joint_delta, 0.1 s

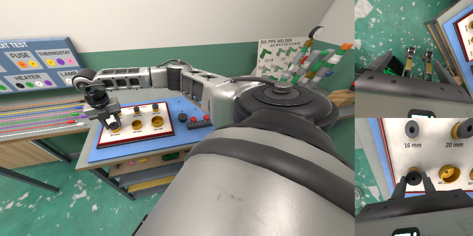R joints 74 32 -78 80 -103 91 -104, 515 -169 822, 0 0 -100, -49 -87 0, 40. L joints 116 40 -86 111 116 -102 74, 361 136 1057, 0 0 -100, 0 -100 0, 110. Torso joints 340. Base. Head -53 46. Camera 88 -65 1214, 42 -56 -72, -80 -60 0

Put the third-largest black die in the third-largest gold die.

R500500500500500500500525 B500500500 E500500
